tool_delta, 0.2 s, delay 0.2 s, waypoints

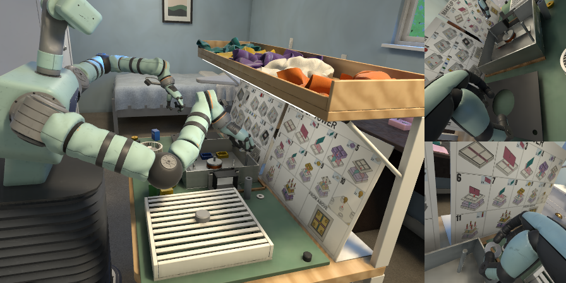R 121 392 913, 26 92 31, 78 -1 -63, 10, tips 15 23 91, 15 53 92, 6 37 55. L -146 375 1271, 1 100 0, -82 0 57, 19, tips 14 -17 90, 14 -61 92, 5 -36 62. Base. Camera 521, 2 37 93, 100 -4 0

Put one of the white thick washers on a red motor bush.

R525458526505501490490t500505498i501493497m500500499 L501499500500500500501t499500500i501500500m500500500 B500500500
